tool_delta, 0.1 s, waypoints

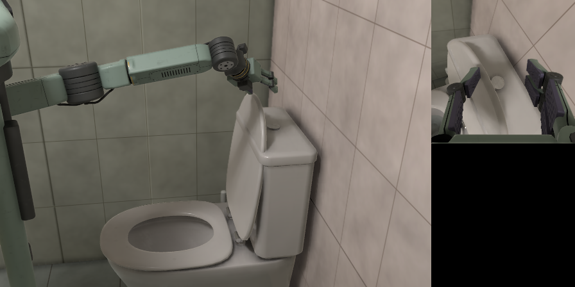R 142 467 1359, 49 58 65, 87 -35 -34, 69. Camera 1410, 0 43 90, 100 -1 0

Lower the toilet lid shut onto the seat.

R500498502500499500500
